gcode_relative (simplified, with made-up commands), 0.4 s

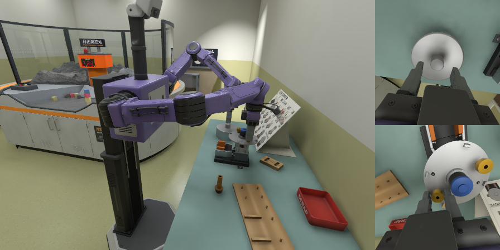R 565 -23 152, 0 0 -100, 3 100 0, 29. L 469 261 116, 0 0 -100, 0 -100 0, 57. Base. Camera 466 -782 507, -22 89 -40, 97 24 2

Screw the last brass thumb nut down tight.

T1 G91 G1 X0.1 Y0.0 Z0.1 A0.0 B0.0 C8.1 S2.3
